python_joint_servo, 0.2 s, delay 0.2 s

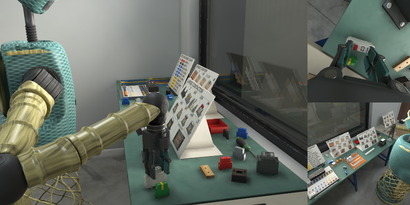R joints 130 106 53 133 84 98 -75, 428 -524 72, 0 1 -100, 97 25 1, 44. Torso joints 620. Base. Camera 147 -1382 565, 29 92 -27, 95 -31 -3
arm.servo_j([2.264, 1.848, 0.931, 2.317, 1.469, 1.709, -1.301])
arm.gripper.move(0.044)
torso.move(0.620)
base.move(0.000, 0.000, 0.000)

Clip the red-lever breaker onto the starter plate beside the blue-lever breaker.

arm.servo_j([2.299, 1.798, 0.977, 2.332, 1.547, 1.763, -1.237])
arm.gripper.move(0.033)
